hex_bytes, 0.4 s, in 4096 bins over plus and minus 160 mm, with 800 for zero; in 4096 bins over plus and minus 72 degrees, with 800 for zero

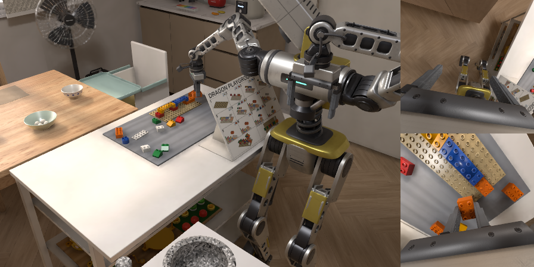R -28 838 1783, 0 100 0, -25 0 97, 30. L 291 478 920, 0 100 0, -75 0 66, 110. Base. Camera 924, -1 52 85, 100 1 0

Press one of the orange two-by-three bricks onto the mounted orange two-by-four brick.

8E2A3480E8027FE4E7FFF800800800800800800000800800800
